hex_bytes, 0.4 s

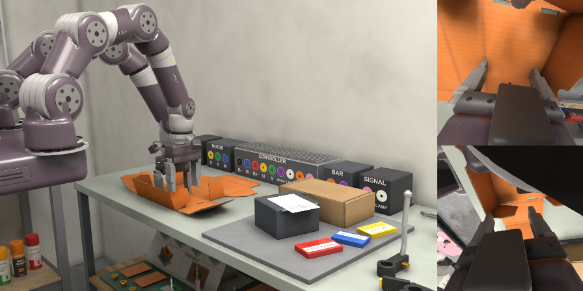R -114 391 1334, -1 100 -2, 77 2 63, 75. L -154 450 1441, 0 100 0, -80 0 -60, 91. Base. Camera 464, -1 21 98, 100 3 0

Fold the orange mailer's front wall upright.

7FE8EB83780080080037780080080080080080002F800800800
